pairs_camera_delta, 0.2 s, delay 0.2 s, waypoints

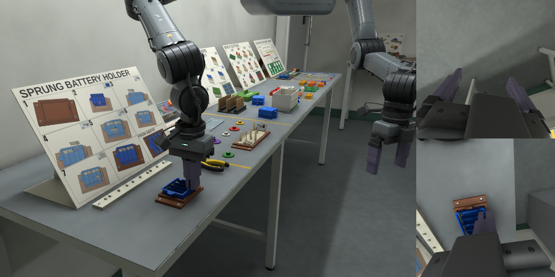R -37 106 776, 2 94 35, 88 15 -45, 3. L 474 71 857, 1 94 34, -92 14 -37, 94. Base. Camera 400, -1 -94 -34

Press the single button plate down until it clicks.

R: position x=+0 y=-2 z=+1 rotation rx=+0.1 ry=+0.0 rz=-0.1 grip=+9 | L: position x=+1 y=-1 z=+2 rotation rx=+0.1 ry=+0.0 rz=-0.1 | base forward=+0 left=+0 turn_left=+0.0
